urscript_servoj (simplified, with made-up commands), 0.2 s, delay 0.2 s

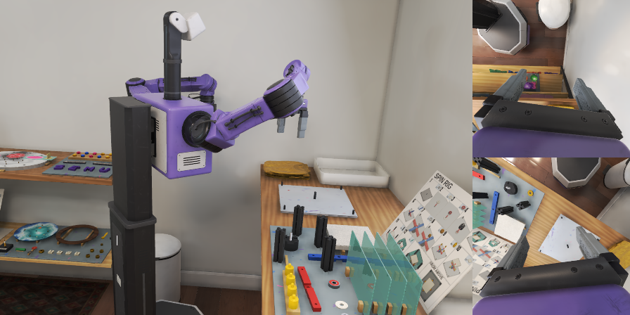R joints 153 58 52 115 -13 -122 86, 396 -259 341, -6 -4 -100, -6 100 -4, 94. L joints 168 82 24 125 -38 -117 32, 388 352 233, 0 0 -100, 71 71 0, 94. Torso joints 744. Base. Camera -562 -1345 666, 53 80 -29, 84 -54 5
right: servoj([2.6701, 1.0099, 0.8992, 2.0052, -0.2230, -2.1304, 1.5051])
right: rq_move(0)
left: servoj([2.9391, 1.4376, 0.4115, 2.1756, -0.6576, -2.0467, 0.5557])
left: rq_move(0)
set_torso([0.744])
set_base([0.000, 0.000, 0.0000])

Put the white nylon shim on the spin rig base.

right: servoj([2.6956, 0.8802, 0.6155, 2.0010, -0.3298, -1.9659, 1.2002])
left: servoj([2.9397, 1.4385, 0.4112, 2.1766, -0.6580, -2.0472, 0.5566])
set_base([0.000, 0.000, 0.0001])
